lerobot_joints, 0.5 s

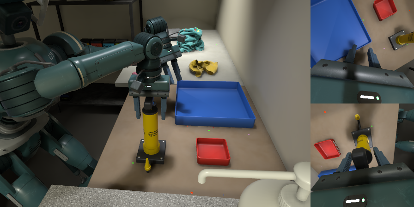R joints 110 9 -96 69 -71 95 137, 511 -10 156, 1 -1 -100, -98 -21 0, 64. L joints 68 46 -38 104 72 -102 17, 523 234 163, 41 -22 -88, -46 -89 0, 34. Torso joints 257. Base. Camera 717 -550 539, -29 81 -51, 95 32 -3
{"right_j1.pos": 109.6, "right_j2.pos": 8.7, "right_j3.pos": -96.1, "right_j4.pos": 68.5, "right_j5.pos": -71.4, "right_j6.pos": 94.6, "right_j7.pos": 137.2, "right_grip.pos": 59, "left_j1.pos": 68.3, "left_j2.pos": 46.0, "left_j3.pos": -37.7, "left_j4.pos": 104.1, "left_j5.pos": 72.3, "left_j6.pos": -101.7, "left_j7.pos": 16.6, "left_grip.pos": 31, "t1.pos": 257.2, "forward.pos": 0.0, "left.pos": 0.0, "turn_left.pos": 0.0}

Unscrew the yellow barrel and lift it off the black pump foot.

{"right_j1.pos": 108.9, "right_j2.pos": 8.8, "right_j3.pos": -96.5, "right_j4.pos": 68.9, "right_j5.pos": -71.8, "right_j6.pos": 93.9, "right_j7.pos": 137.3, "right_grip.pos": 14, "left_j1.pos": 68.3, "left_j2.pos": 46.0, "left_j3.pos": -37.7, "left_j4.pos": 103.9, "left_j5.pos": 72.3, "left_j6.pos": -101.7, "left_j7.pos": 16.5, "left_grip.pos": 31, "t1.pos": 257.1, "forward.pos": -0.1, "left.pos": 0.0, "turn_left.pos": 0.0}
